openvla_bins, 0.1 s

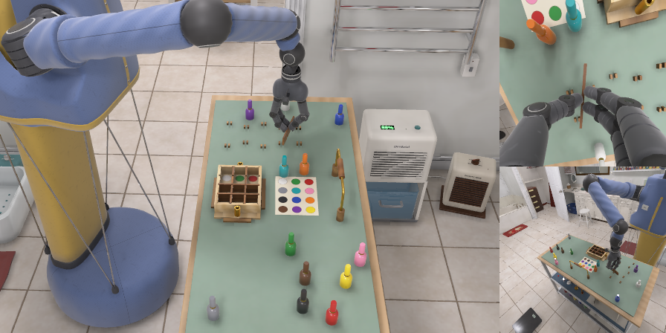R 127 -137 1998, 0 76 65, -95 -20 24, 0, tips 0 -11 176, 15 11 178, -15 11 178. Base. Camera 1309, 0 -75 -66

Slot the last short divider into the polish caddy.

122 132 121 128 138 139 0 128 128 128 128 128 128 128 128 128 128 128 128
